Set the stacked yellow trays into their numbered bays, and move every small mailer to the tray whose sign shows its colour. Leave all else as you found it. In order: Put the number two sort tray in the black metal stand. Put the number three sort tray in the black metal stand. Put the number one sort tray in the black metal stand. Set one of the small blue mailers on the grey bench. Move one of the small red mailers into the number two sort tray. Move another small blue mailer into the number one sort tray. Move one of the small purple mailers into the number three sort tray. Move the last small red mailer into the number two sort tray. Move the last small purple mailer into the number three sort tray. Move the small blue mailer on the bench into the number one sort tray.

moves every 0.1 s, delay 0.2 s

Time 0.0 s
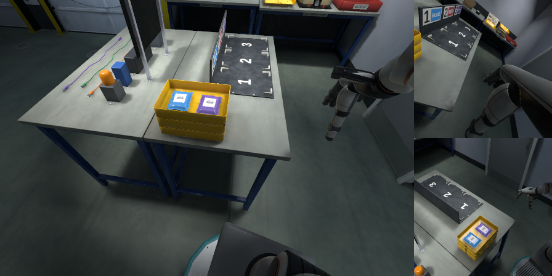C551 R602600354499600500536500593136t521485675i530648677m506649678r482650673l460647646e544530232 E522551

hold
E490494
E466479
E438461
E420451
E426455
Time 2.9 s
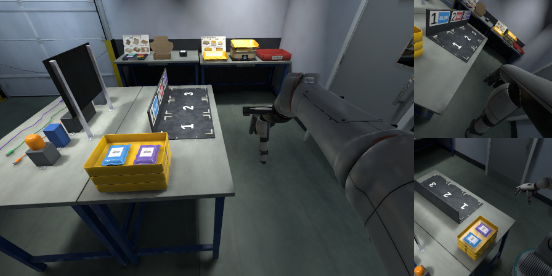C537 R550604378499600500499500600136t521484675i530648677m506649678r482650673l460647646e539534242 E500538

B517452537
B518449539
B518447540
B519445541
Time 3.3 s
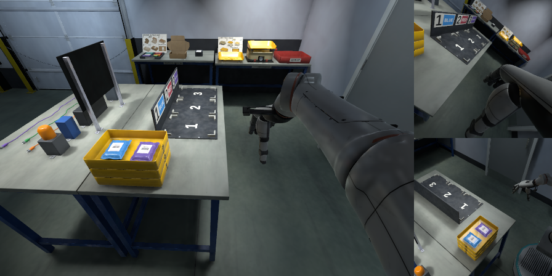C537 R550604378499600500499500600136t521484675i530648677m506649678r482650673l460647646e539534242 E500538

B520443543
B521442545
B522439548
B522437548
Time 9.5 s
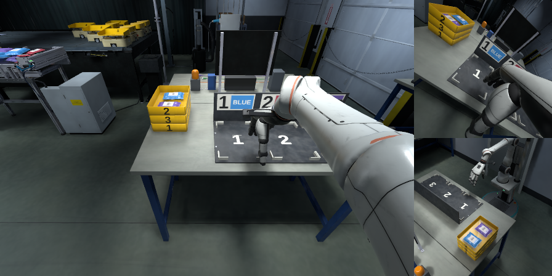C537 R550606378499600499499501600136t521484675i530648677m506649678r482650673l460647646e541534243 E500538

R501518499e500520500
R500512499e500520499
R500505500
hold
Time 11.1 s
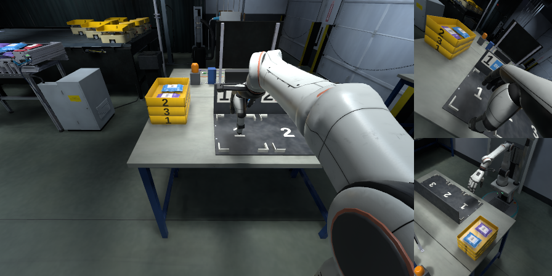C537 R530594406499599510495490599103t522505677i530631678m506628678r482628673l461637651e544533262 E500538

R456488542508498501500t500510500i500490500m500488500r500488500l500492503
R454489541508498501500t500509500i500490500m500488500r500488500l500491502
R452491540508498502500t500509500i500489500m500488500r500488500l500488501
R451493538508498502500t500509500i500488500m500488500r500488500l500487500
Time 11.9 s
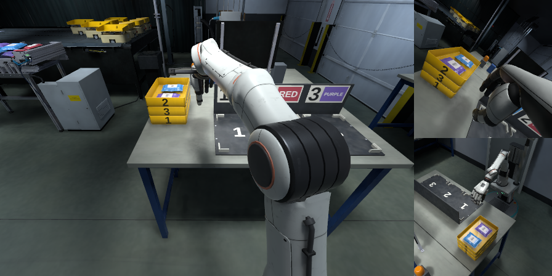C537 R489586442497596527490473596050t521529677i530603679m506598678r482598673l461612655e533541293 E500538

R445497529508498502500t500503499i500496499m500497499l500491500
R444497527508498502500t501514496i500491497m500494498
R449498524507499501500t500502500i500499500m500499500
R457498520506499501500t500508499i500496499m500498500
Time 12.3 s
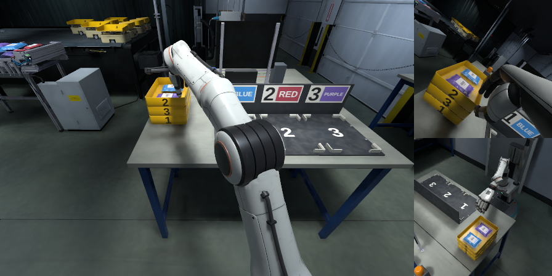C537 R465584455495593536487464592034t522538676i530593678m506593677r482594673l461598655e522551308 E500538

R469499514505499501500t501513497i500493499m500497500
R485498507504499501500t499497501i500502501m500502501
Rt499492502
R501497500
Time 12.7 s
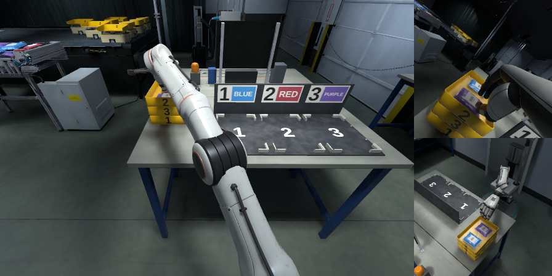C537 R448584463494591541486458590015t522551674i530586676m506590677r482594673l461597655e511567319 E500538

Rm500501500
hold
hold
hold
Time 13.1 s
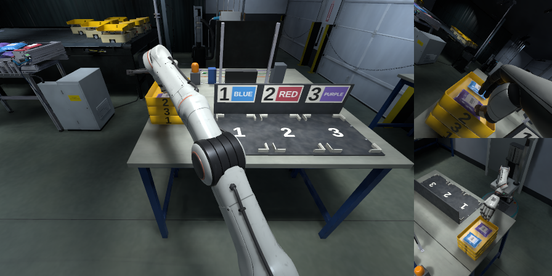C537 R447584463493590542486457589032t521540677i530592678m506593678r482594673l461597655e510567320 E500538

R502498499
R502497498
hold
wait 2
R500511494t500505500i500494500m500495500r500495500l500495500
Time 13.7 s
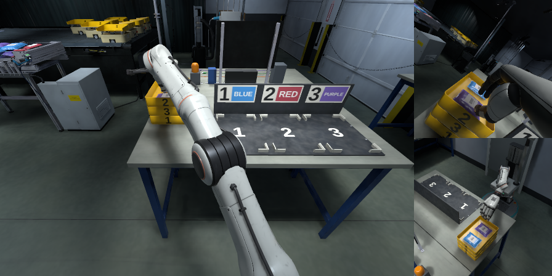C537 R447583463493590543486457589032t521540677i530592678m506593678r482594673l461597655e510567320 E500538

R498523488i500493500
R498533487t500505500i500493500m500495500r500495500l500495500
R499537490500501500500t500504500i500493499m500495500r500495500l500495500
R500533495t500504500i500493500m500495500r500495500l500495500
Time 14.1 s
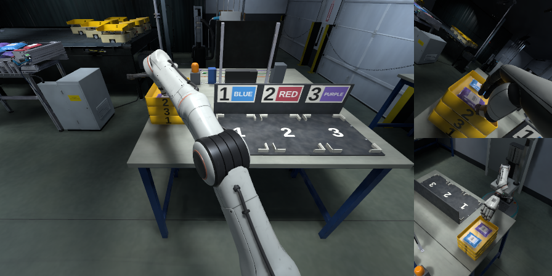C537 R447589461493590542486457589024t521543677i530588679m506589678r482590673l460593655e512562316 E500538

R500524498t500504500i500494500m500495500r500495500l500495500
R501516499t500504500i500500499m500495500r500495500l501495500
R501514498t500504500m500495500r500495500l501495500
R501507498t500505500m500495500r500495500l500495500
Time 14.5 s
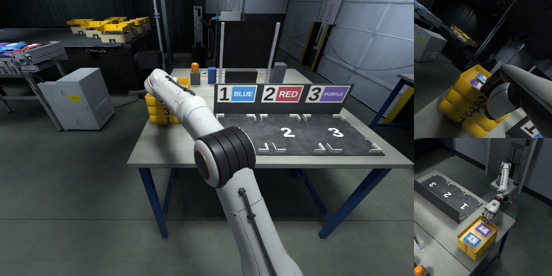C537 R446603459494590543487457589014t521548677i530582679m506584678r482585673l460587655e513559313 E500538

Rt500505500m500494500r500495500l500495500
R501498499t500505500i500501501m500495500r500495500l500495500
Rt500505500i500501501m500499500r500495500l500496500
Rt500500499i500501500m500498499r500497500l500499500
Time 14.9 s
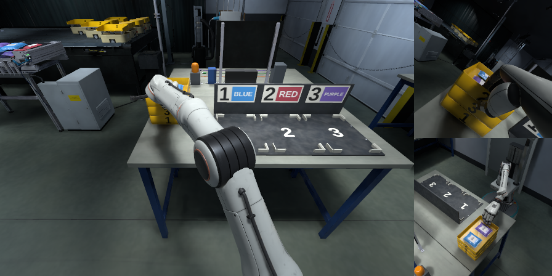C537 R446607459494590543487457589006t521553677i530583677m506578678r482579673l461581655e513559313 E500538

Rt501514495i500493497m500494497l501498499
Rt503529487i499485494m501490495r500497498l501497499
Rt505539481i499480492m501487493r501496498
Ri499483493r501495498
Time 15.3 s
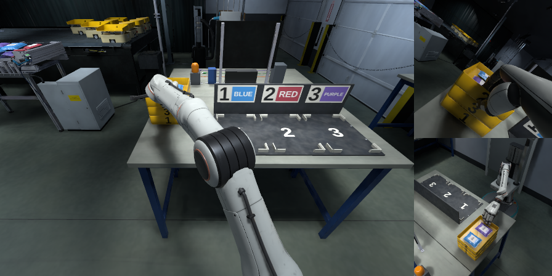C537 R446607459494590542486457589002t522556676i530582677m506576679r482575673l460579655e513559313 E500538

Rt504536483r501494497l501497499
hold
hold
hold
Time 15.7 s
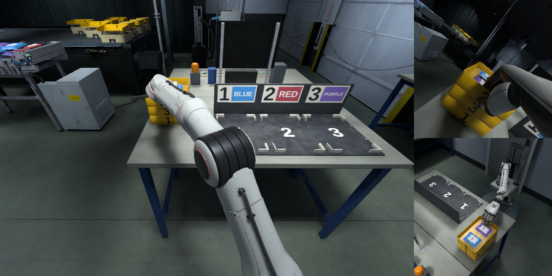C537 R446607459494591542486458589000t522559675i530580676m506576678r482574673l460578655e513559313 E500538

R501497499
R501492499
R501486499
R502478499
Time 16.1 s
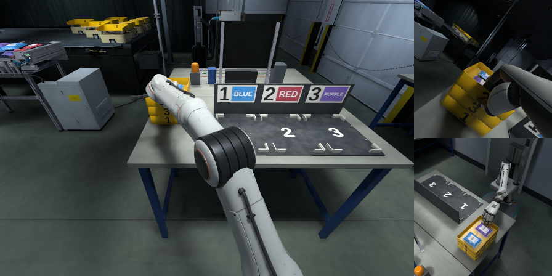C537 R446607459494591542486458590000t522559675i530580676m506575678r482574672l461578655e513559313 E500538

R502473499
R502470499
R501470499
R501479499
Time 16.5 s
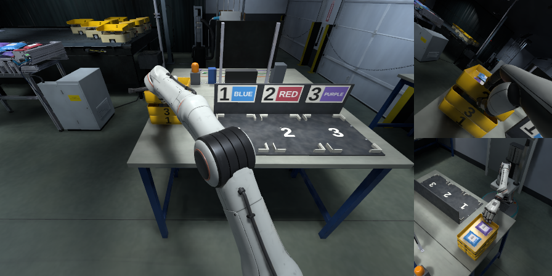C537 R446599458493591541486459590000t522559675i530580677m506575678r482574672l460578655e513560313 E500538

hold
hold
hold
R501495500504500500500
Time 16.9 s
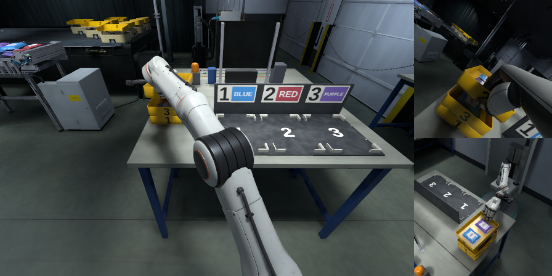C537 R446593458494591540486459590000t522559675i530581677m506575678r482573672l461577655e512560314 E500538

hold
R504494492504499500500
R510491478505499499500
R516486463505499499500
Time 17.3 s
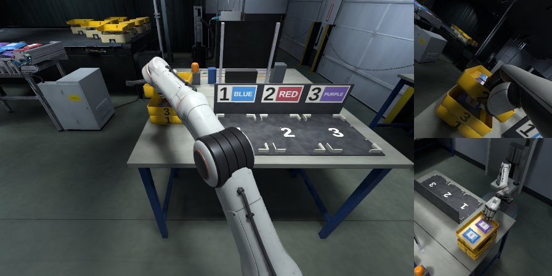C537 R446593458493591541486458590000t522559675i530581677m506575678r482573672l461577655e512560314 E500538

R519483454504498500500t502535483i499481492r501497499
R521484450504498500500
R521485448503498499500
R521485448503498498500
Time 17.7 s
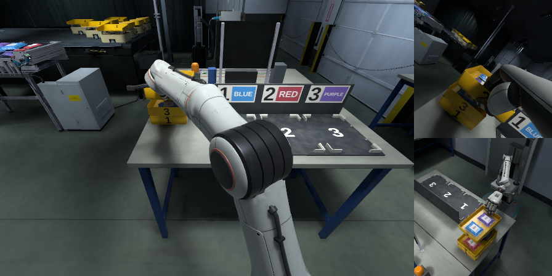C537 R454588440492588546484453587000t522559675i530581677m506575678r483573672l461577655e523543293 E500538

R522484449
R526485451502499499500
R531487455503498499500
R539489460
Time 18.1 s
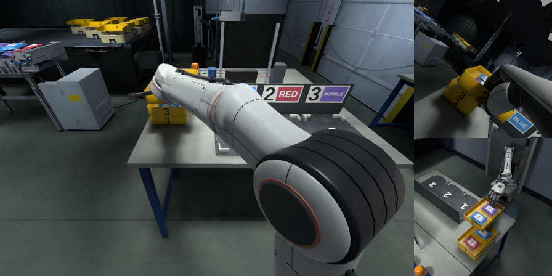C537 R463582420492587548482451585000t522559675i529581677m506575678r483573672l461577655e533536277 E500538

R545490468502499499500
R551493477
R556496485
R553497492
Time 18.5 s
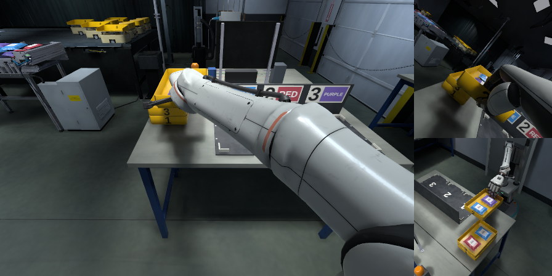C537 R480579405491586550479449583000t522559675i529581677m506575678r483573672l461577655e545533257 E500538

R547498497
R542498500
R541499501
R540498501
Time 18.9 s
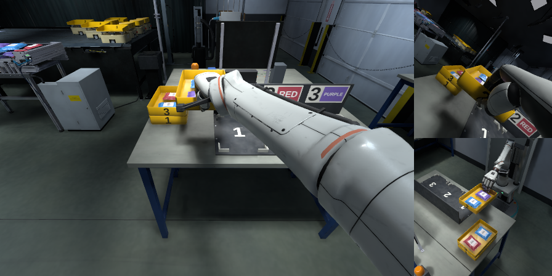C537 R500579402491586550479450584000t522559675i529581677m506575678r483573672l461577655e548534245 E500538

R540498500t501534484r500496498l501498500
R542499500
R543500499
R546500499
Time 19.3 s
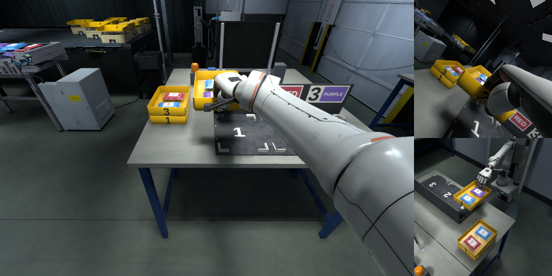C537 R517579403491587549479450584000t522559675i529581677m506575678r483573672l461577655e546534242 E500538

R549500499r500498499l501499499
R553500500
R555502500
R554506499
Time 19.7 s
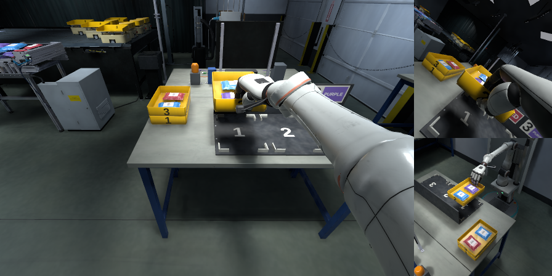C537 R537581403491586549479450584000t522559675i529581677m506575678r482573672l461576655e542534242 E500538

R553513499502501499500
R550519500
R548527500
R544532500502500499500
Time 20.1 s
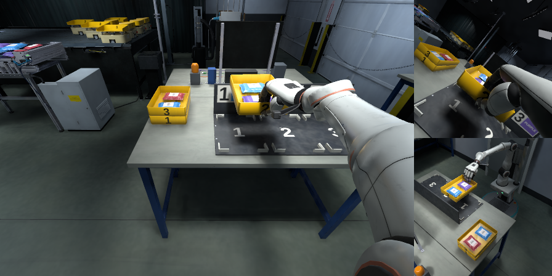C537 R564587404491586550479450584000t522559675i529581677m506575678r482573672l461577655e541533251 E500538

R542534500
R542534500
R542533500
R542534500
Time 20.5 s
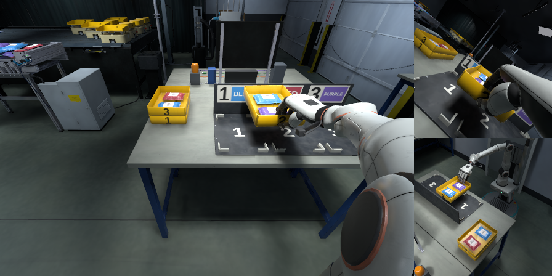C537 R580600404491586549478450584000t522559675i529581677m506575678r482573672l461577655e545533260 E500538

R541534500
R541533499
R534527499
R526520500t500534485m501489495r501497499
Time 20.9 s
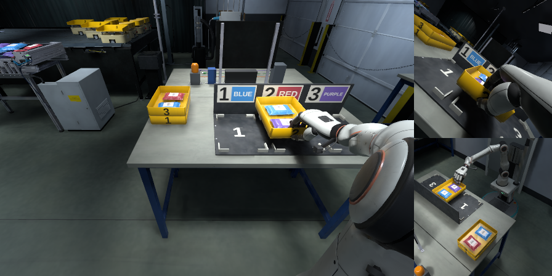C537 R599616405491587549478450584000t522559675i529581677m506575678r482573672l461577655e555535272 E500538

R514510500
R504501499
hold
hold
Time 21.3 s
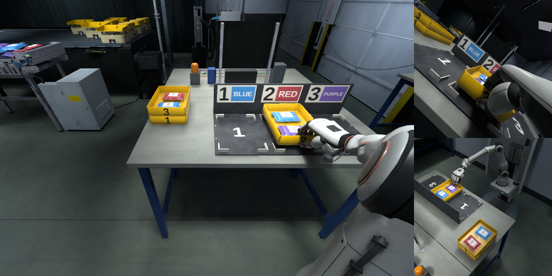C537 R608624405491587549479450584000t522559675i529581677m507575678r482573672l461577655e563538280 E500538

hold
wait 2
R498497499
hold
R498498499503500500500
